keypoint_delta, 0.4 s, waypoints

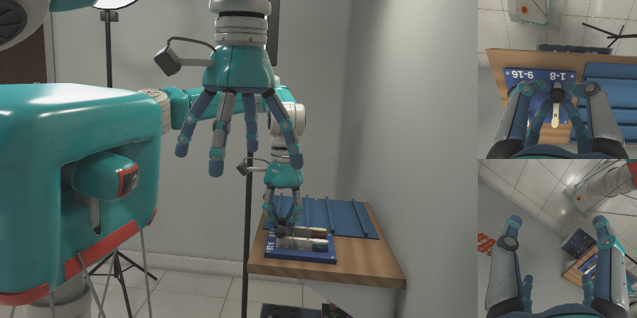R 1 98 484, 0 100 0, 29 0 96, 126, tips 0 -73 123, 72 0 123, 0 72 123, -72 0 123. L 103 308 839, 1 100 0, -63 0 77, 30, tips 0 22 123, 22 0 123, 0 -21 123, -22 0 123. Base. Camera 355, 1 21 98, 100 -3 0

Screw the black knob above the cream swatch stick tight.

R500500500 L501499501476500457522500540t500500500i500500500m500499500r500500500 B500500500
